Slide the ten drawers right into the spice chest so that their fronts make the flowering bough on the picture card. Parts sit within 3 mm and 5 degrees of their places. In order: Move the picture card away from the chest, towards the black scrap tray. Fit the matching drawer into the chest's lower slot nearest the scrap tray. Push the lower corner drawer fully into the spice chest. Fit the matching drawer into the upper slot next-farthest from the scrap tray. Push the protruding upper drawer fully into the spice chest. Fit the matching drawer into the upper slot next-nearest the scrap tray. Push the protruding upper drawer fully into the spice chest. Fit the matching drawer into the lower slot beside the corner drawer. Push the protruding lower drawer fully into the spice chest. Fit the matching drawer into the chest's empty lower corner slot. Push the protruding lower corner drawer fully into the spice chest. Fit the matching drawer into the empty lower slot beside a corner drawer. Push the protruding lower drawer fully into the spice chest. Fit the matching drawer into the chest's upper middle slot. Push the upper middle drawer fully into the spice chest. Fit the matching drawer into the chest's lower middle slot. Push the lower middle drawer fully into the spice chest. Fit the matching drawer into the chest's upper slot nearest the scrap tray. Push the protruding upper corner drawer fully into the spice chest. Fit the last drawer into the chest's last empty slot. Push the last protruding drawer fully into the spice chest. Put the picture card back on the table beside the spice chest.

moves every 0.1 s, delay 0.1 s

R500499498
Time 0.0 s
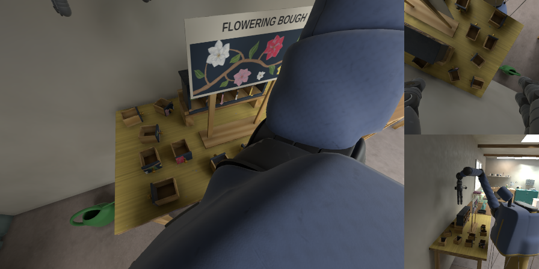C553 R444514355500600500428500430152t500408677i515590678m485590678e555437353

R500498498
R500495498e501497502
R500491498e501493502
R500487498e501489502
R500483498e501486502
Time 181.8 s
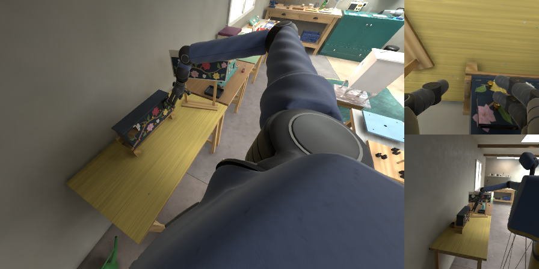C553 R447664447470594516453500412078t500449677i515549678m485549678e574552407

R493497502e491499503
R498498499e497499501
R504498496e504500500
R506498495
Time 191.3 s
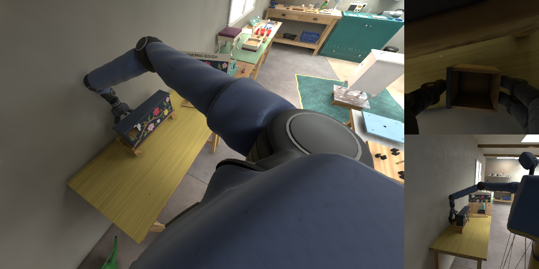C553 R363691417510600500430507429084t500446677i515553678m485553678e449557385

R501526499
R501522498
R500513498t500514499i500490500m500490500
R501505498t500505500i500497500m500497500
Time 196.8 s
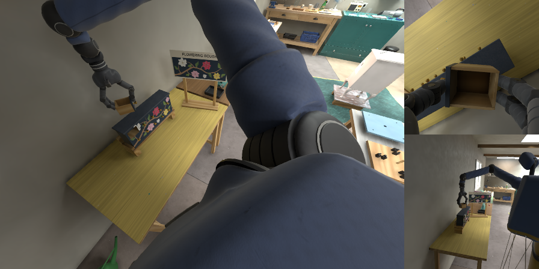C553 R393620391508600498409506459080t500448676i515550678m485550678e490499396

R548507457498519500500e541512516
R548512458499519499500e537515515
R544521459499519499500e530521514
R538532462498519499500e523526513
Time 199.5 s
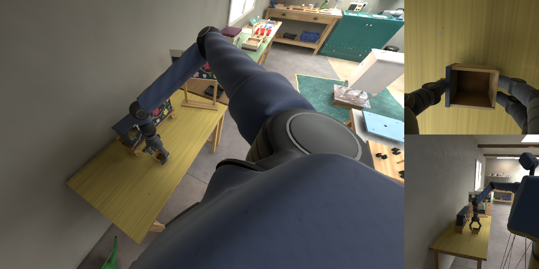C553 R427698355502600492411505546080t500448676i515550678m485550678e504557410

R500508499500500499500e497506499
R500509499e496504499
R499507499t500513499i500489499m500489499
Rt500504500i500496500m500496500
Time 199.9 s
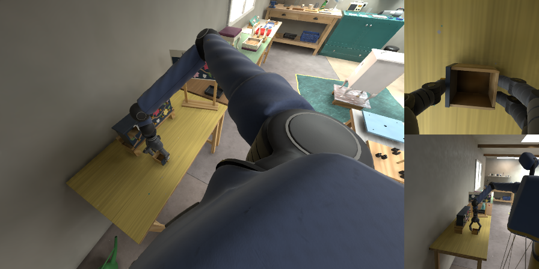C553 R427701356503600492412506546080t500448676i515550678m485550678e503558410

Rt500499500i500501500m500501500
Rt500498500i500503500m500503500
Rt500497500i500504500m500504500
Rt500496500i500504500m500504500
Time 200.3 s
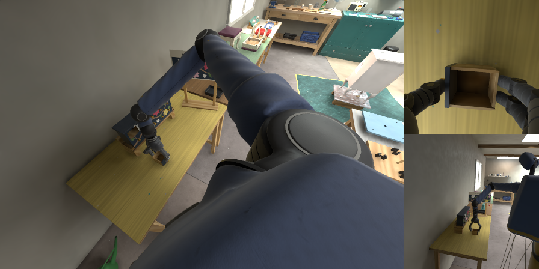C553 R427702356503600492412506546083t500446677i515552678m485552678e503559410

Rt500494500i500506500m500506500
Rt500496500
Ri500503500m500503500
hold
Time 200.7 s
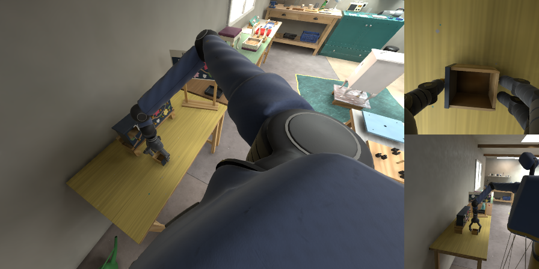C553 R427703356503600492412506546094t500441677i515557678m485557678e503559410

hold
R500497498
R500493498
R500486499
R500480499t500505500i500496500m500496500
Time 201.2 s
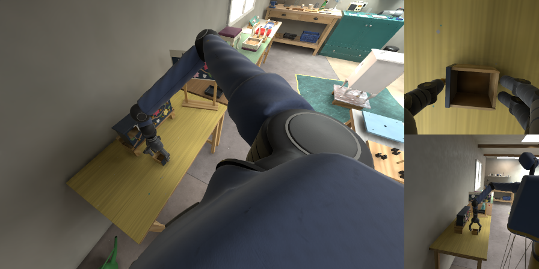C553 R427701355503600492412506546095t500440677i515558678m485558678e503558410

R501480498501497500500t500506500i500495500m500495500
R502484497502492501500i500495500m500495500
R503490496506481502500t500501500i500498500m500498500e493487499
R504494496509472504500t500506500i500494500m500494500e489486498
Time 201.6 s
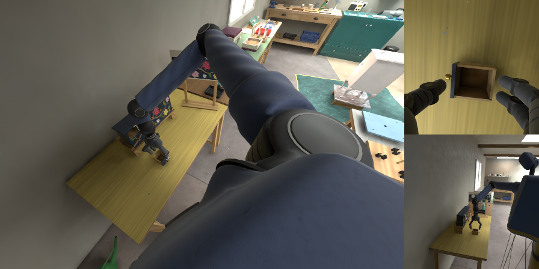C553 R427695355502600493410505543087t500445677i515555678m485555678e504554410

R505496494511465505500t500502500i500498500m500498500
R506497494513461505500t500508500i500494500m500494500
R507497494513459505500t500498500i500501500m500501500
R508498495513459505500e518513505
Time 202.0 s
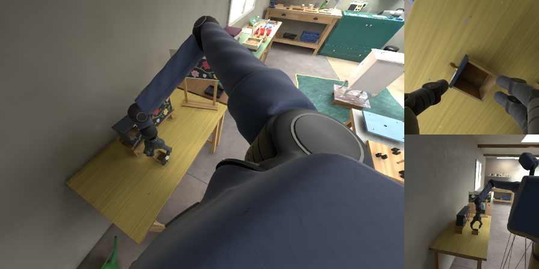C553 R429692354494599508400495492079t500449677i515551678m485551678e501548410

R507497496513461506500e529518507
R508497496512462506500e533512506
R507498496511465505500e543520506
R505497496511468504500e550525507
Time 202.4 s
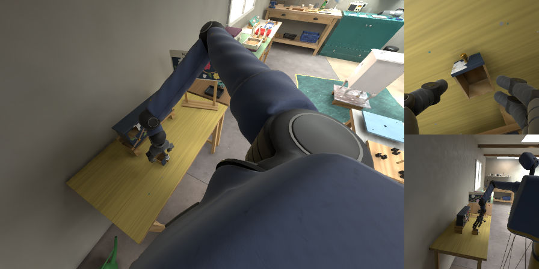C553 R432691353478596518423494437082t500447677i515551678m485551678e509552412

R504497497508476504500e544517504
R503500498505485503500
R501499499502492502500
hold
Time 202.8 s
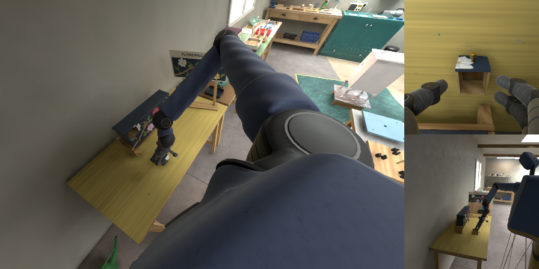C553 R433691352466592519451500413082t500447677i515552678m485552678e523560413

R500499498500500500500
hold
hold
R500506498
